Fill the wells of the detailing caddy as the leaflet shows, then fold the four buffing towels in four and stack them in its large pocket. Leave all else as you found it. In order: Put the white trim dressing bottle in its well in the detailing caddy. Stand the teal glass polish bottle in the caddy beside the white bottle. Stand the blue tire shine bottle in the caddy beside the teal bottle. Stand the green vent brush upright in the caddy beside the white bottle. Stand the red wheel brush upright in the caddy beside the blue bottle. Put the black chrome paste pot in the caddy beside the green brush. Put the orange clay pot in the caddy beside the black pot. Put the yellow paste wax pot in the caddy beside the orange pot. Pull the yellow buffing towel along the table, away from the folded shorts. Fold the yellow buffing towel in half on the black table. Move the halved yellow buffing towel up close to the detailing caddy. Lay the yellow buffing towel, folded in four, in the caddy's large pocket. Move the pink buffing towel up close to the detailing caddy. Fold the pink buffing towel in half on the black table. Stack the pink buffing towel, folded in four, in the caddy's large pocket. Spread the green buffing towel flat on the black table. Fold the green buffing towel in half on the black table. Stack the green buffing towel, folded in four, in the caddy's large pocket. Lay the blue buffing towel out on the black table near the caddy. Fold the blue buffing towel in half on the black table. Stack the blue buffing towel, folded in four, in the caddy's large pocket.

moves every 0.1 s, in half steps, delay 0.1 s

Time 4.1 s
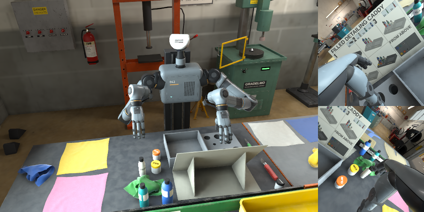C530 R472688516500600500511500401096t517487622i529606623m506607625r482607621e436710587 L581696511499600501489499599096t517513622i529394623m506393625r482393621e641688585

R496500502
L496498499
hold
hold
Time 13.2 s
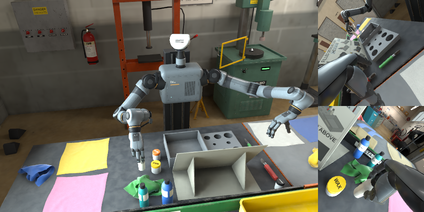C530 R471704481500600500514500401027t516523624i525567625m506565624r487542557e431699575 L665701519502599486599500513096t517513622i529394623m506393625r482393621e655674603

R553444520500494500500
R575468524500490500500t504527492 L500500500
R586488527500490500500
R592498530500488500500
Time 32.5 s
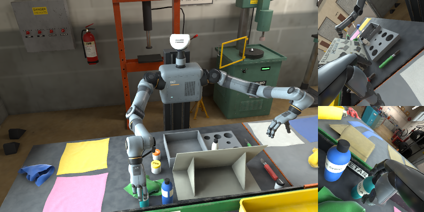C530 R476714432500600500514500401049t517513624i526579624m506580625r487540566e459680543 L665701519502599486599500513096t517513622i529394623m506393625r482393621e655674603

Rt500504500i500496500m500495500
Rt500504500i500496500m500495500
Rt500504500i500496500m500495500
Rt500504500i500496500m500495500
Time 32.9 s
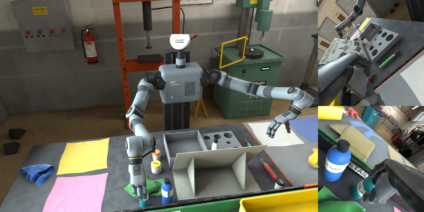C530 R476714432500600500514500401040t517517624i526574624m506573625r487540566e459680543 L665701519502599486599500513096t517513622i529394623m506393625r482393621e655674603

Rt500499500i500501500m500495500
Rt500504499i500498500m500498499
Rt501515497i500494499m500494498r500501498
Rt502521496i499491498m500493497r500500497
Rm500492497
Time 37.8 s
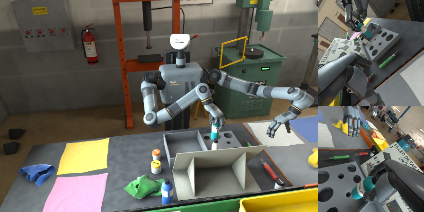C530 R579691528499600500564500423034t516520623i526572625m506570624r486543556e485690546 L665701519502599486599500513096t517513622i529394623m506393625r482393621e655674603

R555506457500492497500e516454480
R540518463e508470486
R524530470498498499500
R512536479498498499500
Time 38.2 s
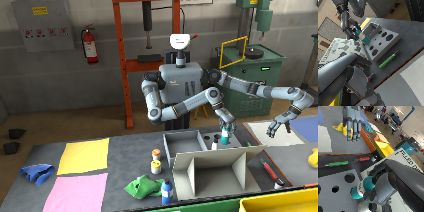C530 R591694519499600501567501426034t516520623i526572625m506570624r486543556e491683543 L665701519502599486599500513096t517513622i529394623m506393625r482393621e655674603

R503536487
R498528493
R498518496
hold
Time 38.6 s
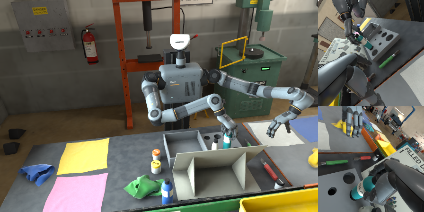C530 R592701516500600500568500427034t516520623i526572625m506570624r486543556e491685543 L665701519502599486599500513096t517513622i529394623m506393625r482393621e655674603

R498500499
hold
hold
hold
hold
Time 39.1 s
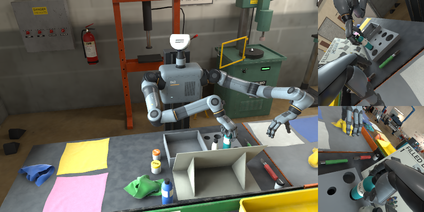C530 R592703515500600500568500427034t516520623i526572625m506570624r486543556e490685544 L665701519502599486599500513096t517513622i529394623m506393625r482393621e655674603

R500500500501500498500
R497502500
R494506501501500496500
R496510502501500496500
R497510500
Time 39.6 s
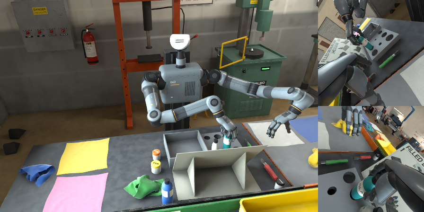C530 R592703515502600501568499427034t516520623i526572625m506570624r486543556e489686544 L665701519502599486599500513096t517513622i529394623m506393625r482393621e655674603

R499510502
R500510500
R500510500t504526493m500488496
R500506500
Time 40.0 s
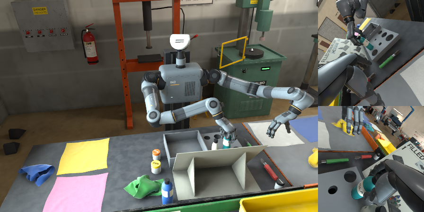C530 R592706516502600501568499427034t516520623i526572625m506570624r486543556e489688545 L665701519502599486599500513096t517513622i529394623m506393625r482393621e655674603

R499504502
hold
hold
hold
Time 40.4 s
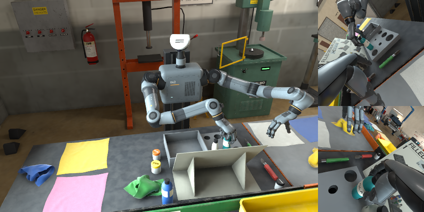C530 R592707516502600501568499427034t517520623i526573625m506570624r486543556e488689545 L665701519502599486599500513096t517513622i529394623m506393625r482393621e655674603

R500500500
R500502500
R500508500
R499510502
R497512500
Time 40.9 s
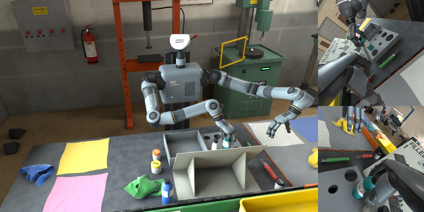C530 R592709516502600501568499427034t517520623i526573625m506570624r486543556e488689545 L665701519502599486599500513096t517513622i529394623m506393625r482393621e655674603

R498512499
R500512500
R500510500
R500508500
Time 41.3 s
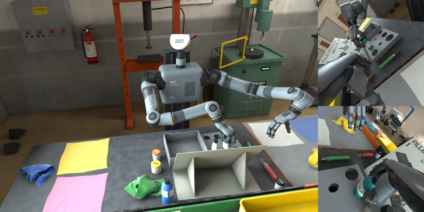C530 R592712516502600501568499427034t517520623i526573625m506570624r486543556e488690546 L665701519502599486599500513096t517513622i529394623m506393625r482393621e655674603

R500504500
R499502502
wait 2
R500504500t502520496i499489498m500491498
Rt500507499i500496499m500497499
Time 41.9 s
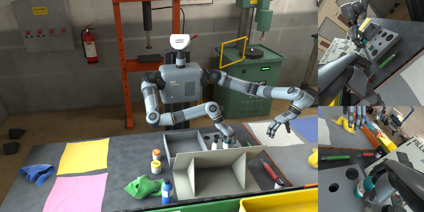C530 R592712516502600501568499427034t517520623i526573625m506570624r486543556e487691546 L665701519502599486599500513096t517513622i529394623m506393625r482393621e655674603

Rt500499500i500501500m500501500
Rt500499500i500501500m500501500
Rt500498500i500502500m500502500
Rt500498500i500502500m500502500
Rt500495500i501505500m500507500r500499502
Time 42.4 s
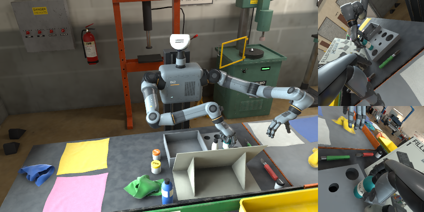C530 R592712515502600501568499427039t517518624i526575625m506572625r486543556e488691546 L665701519502599486599500513096t517513622i529394623m506393625r482393621e655674603

Rt500491500i501510500m500513500r500499505
Rt500490500i501510500m500512500r500497507
Rt500493500i501506500r500498507
Rt500497500r500499505
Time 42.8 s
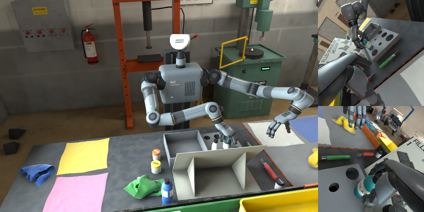C530 R592713516502600501568499427056t517510624i527584625m506583625r487541561e487691546 L665701519502599486599500513096t517513622i529394623m506393625r482393621e655674603

Rr500500503
Rr500500502
hold
hold
R499488502t500495500i501506500m500506500
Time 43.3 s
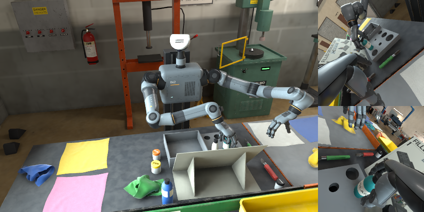C530 R592713516502600501568499427062t517507624i527586625m506586625r487540566e487691546 L665701519502599486599500513096t517513622i529394623m506393625r482393621e655674603

R499474502t500491500i501509500m500509500
R500456500
R500438500
R500428500e510464485
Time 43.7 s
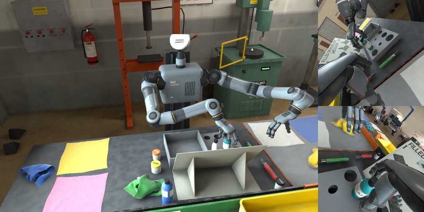C530 R592706515502600501568499427078t517499624i528594625m506594625r487540566e488689545 L665701519502599486599500513096t517513622i529394623m506393625r482393621e655674603

R494426501
R474432494
R450446488500502500500
R427466480500504500500
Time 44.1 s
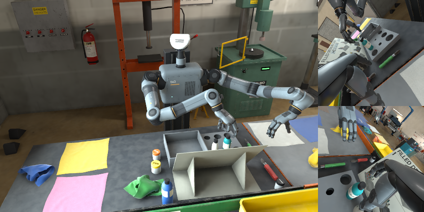C530 R588691515502600501568499426080t517498624i528595625m506595625r487540566e489682542 L665701519502599486599500513096t517513622i529394623m506393625r482393621e655674603

R411486477502504501500
R405496475502504501500
R405498475500506500500
R406498476499506502500
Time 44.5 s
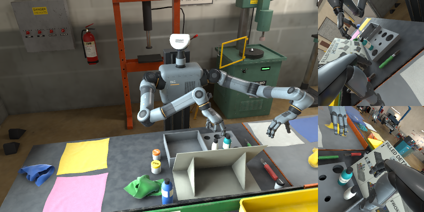C530 R569687510503600501565499424080t517498624i528595625m506595625r487540566e476684542 L665701519502599486599500513096t517513622i529394623m506393625r482393621e655674603

R406496476500504503500
R406496476502504501500
R405498475502504501500
R406498476500504503500
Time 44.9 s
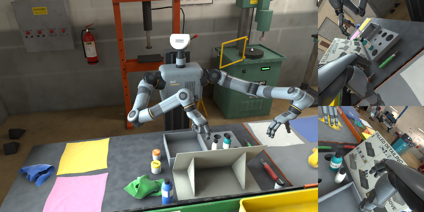C530 R548687505502600501562499422080t517498624i528595625m506595625r487540566e461687546 L665701519502599486599500513096t517513622i529394623m506393625r482393621e655674603

R406496476500506503500
R406496476
R406496476499504502500
R406496476499506502500
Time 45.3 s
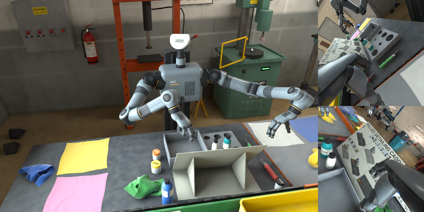C530 R527686499502600501560499420080t517498624i528595625m506595625r487540566e447688553 L665701519502599486599500513096t517513622i529394623m506393625r482393621e655674603

R406496476
R406496476502504501500
R408496475502506501500
R411496464
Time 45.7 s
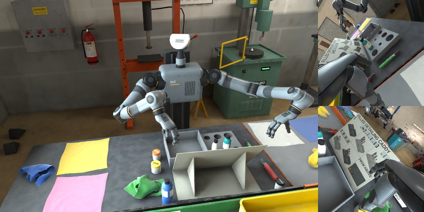C530 R507685494501600500557500418080t517498624i528595625m506595625r487540566e436688560 L665701519502599486599500513096t517513622i529394623m506393625r482393621e655674603

R419498451499504502500
R444500432499504502500
R469500417
R494500408
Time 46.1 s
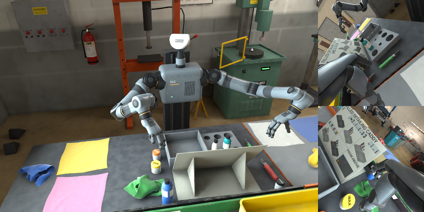C530 R491685482501600500555500416080t517498624i528595625m506595625r487540566e432686563 L664701519502599486599500513096t517513622i529394623m506393625r482393621e655674603

R515502404499502502500
R525502405499502502500
R526502406
R526502406
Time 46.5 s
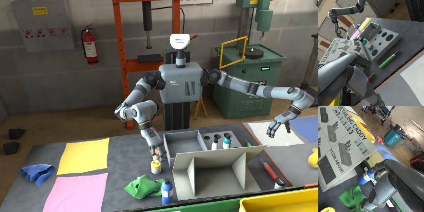C530 R494685461500600501554501416080t517498624i528595625m506595625r487540566e441680552 L665701519502599486599500513096t517513622i529394623m506393625r482393621e655674603

R528502407
R528504410
R529510416497500500500
R529522444
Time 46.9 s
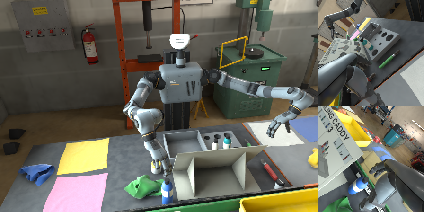C530 R499686441500600501554501416080t517498624i528595625m506595625r487540566e457670541 L665701519502599486599500513096t517513622i529394623m506393625r482393621e655674603

R526534474
R516532492
R510520497
R506510499
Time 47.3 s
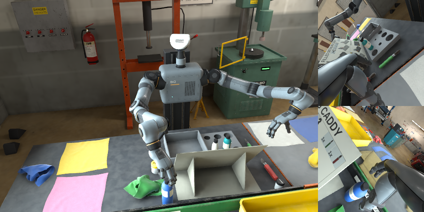C530 R503692435500600500554500416080t517498624i528595625m506595625r487540566e466666538 L665701519502599486599500513096t517513622i529394623m506393625r482393621e655674603

hold
hold
hold
R499504502t500503500i500498500m500497500
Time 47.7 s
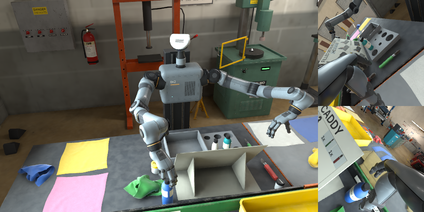C530 R504693435500600500554500416080t517498624i528595625m506595625r487540566e466667538 L665701519502599486599500513096t517513622i529394623m506393625r482393621e655674603

R499512502t500505500i500495500m500495500
R500524500t500502500i500499500m500500499
R501532498t500507501i500497501m500497500
R501540498t500501500i500499500
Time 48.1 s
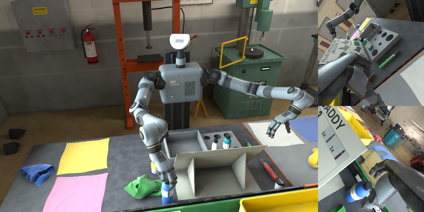C530 R504697435500600500554500416073t517502624i528592625m506592624r487540566e466669538 L665701519502599486599500513096t517513622i529394623m506393625r482393621e655674603

R501540498t500507500i500496500m500495500
R501540498t501514500i499492500m500492500r500500497
R501536498t500498500i500500499m500501500r500500501
R500528500r500500501
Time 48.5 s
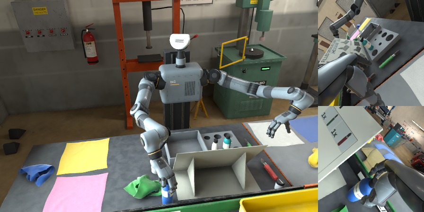C530 R504706435500600500554500416057t517512624i527586625m506586624r487540565e467672539 L665701519502599486599500513096t517513622i529394623m506393625r482393621e655674603

R500516500i500504500m500504500
R500506500t500496499
hold
R500500500
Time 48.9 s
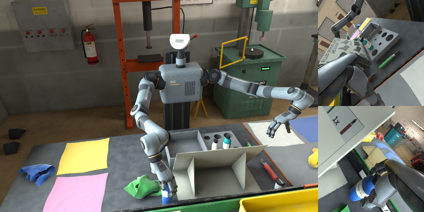C530 R504709435500600500554500416069t517504624i527590625m506590625r487540567e467674539 L665701519502599486599500513096t517513622i529394623m506393625r482393621e655674603

hold
Rt500504500i500499500m500497500
Rt500506500i500497500m500495500
Rt500506500m500495500
Rt500505500i500496500m500495500
Rt500505500i500496500m500495500
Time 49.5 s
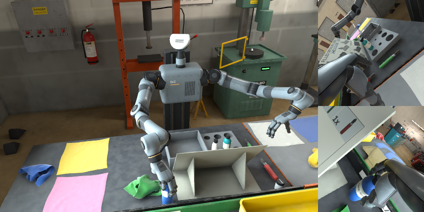C530 R504709435500600500554500416062t517508623i527587625m506586625r487540567e467674539 L665701519502599486599500513096t517513622i529394623m506393625r482393621e655674603

Rt500505500i500496500m500495500
Rt500504500i500496500m500495500
Rt500504500i500496500m500495500
Rt500504500i500496500m500495500
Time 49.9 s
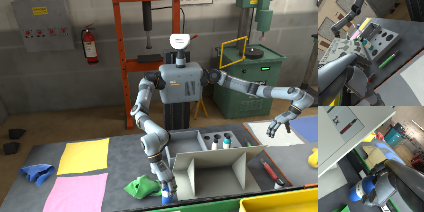C530 R504709435500600500554500416051t517513623i527583625m506580625r487540567e467674539 L665701519502599486599500513096t517513622i529394623m506393625r482393621e655674603

Ri500495500m500495500
Rt500498500i500495500m500499500
Rt500498500i499494500
Rt500505499i500498499m500497499
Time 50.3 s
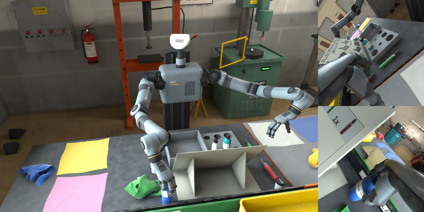C530 R504709435500600500554500416047t517514623i526578625m506576625r487540567e467674539 L665701519502599486599500513096t517513622i529394623m506393625r482393621e655674603

Rt501518498i500495499m500492498r500500498
Rt502528495i499490498m500488497r500500497
Rt502527494i499488498m500487496
Rt502527494i499486498m500486496r500500497
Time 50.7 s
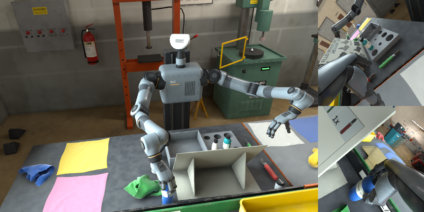C530 R504709435500600500554500416043t517517623i526577625m506576624r487540565e467674539 L665701519502599486599500513096t517513622i529394623m506393625r482393621e655674603

Rr500500497
hold
Rr500500497
hold
R500496500
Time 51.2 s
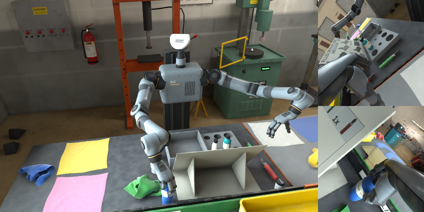C530 R504709435500600500554500416042t516517623i526577625m506575624r487540561e467674539 L665701519502599486599500513096t517513622i529394623m506393625r482393621e655674603

R499488502m500486496r500501497
R496474502
R492452504
R491430505
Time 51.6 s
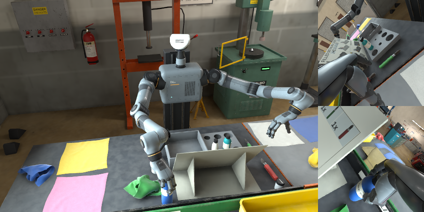C530 R504706435500600500554500416042t516517623i526577625m506575624r487541557e467673539 L665701519502599486599500513096t517513622i529394623m506393625r482393621e655674603

R489422507t503527494r500502499
R488422511
R485428529e465486505
R484438552e445504515
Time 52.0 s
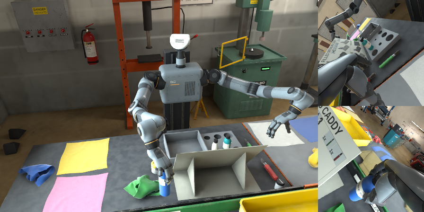C530 R501690437500600500554500416042t516517623i526577625m506575624r486543556e464668538 L665701519502599486599500513096t517513622i529394623m506393625r482393621e655674603

R483462576
R485482593
R485496598
R485498598
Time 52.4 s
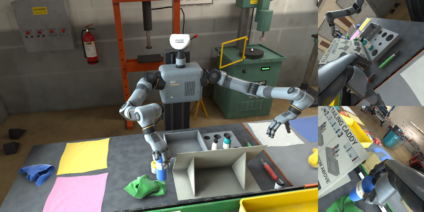C530 R498683454500600499554499416042t516517624i526577625m506575624r486543556e450673544 L665701519502599486599500513096t517513622i529394623m506393625r482393621e655674603

R487498600
R487496600
R487498600
R491498601
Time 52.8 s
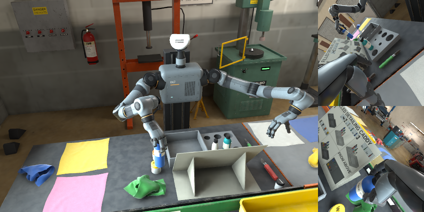C530 R495682476500600499554499416042t516517624i526577625m506575624r486543556e438682555 L665701519502599486599500513096t517513622i529394623m506393625r482393621e655674603

R503500599
R517500598503498500500
R537500591503496500500
R556502581503494500500
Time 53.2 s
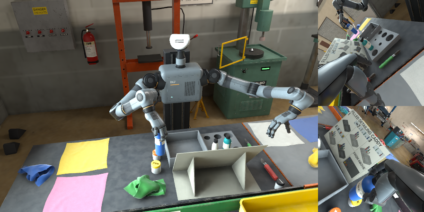C530 R497682497500600499555499416042t516517624i526577625m506575624r486543556e430687566 L665701519502599486599500513096t517513622i529394623m506393625r482393621e655674603

R573504566503494500500
R586504553502492501500
R590502544500492500500
R594504539501492498500
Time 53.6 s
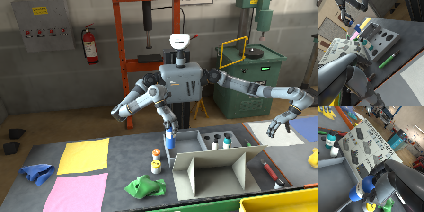C530 R513683511499600500559500419042t516517624i526577625m506575624r486543556e433688564 L665701519502599486599500513096t517513622i529394623m506393625r482393621e655674603

R594504536501492498500
R592502535500492500500
R592502535500492500500
R594502536501492498500
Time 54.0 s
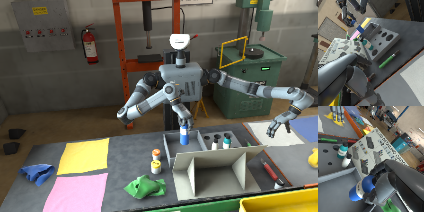C530 R534684518499600500564501423042t516517624i526577625m506575624r486543556e443687554 L665701519502599486599500513096t517513622i529394623m506393625r482393621e655674603

R594504536500494497500
R592504535498494499500
R592502535500492500500
R592502535501492498500
